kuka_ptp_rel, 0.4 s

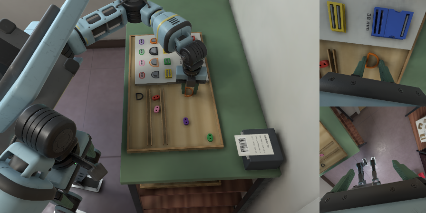R joints 162 39 -83 106 -52 110 -105, 396 -173 311, 0 0 -100, 0 -100 0, 110. L joints 135 57 -104 95 -85 84 139, 549 356 24, 0 0 -100, 98 21 0, 36. Torso joints 293. Base. Camera 641 -337 907, -17 55 -82, 96 27 -2

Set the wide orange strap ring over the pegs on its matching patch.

L: PTP_REL {A1 2.16, A2 0.96, A3 1.43, A4 0.86, A5 1.18, A6 3.20, A7 -2.79}
L: GRIP(0.0)
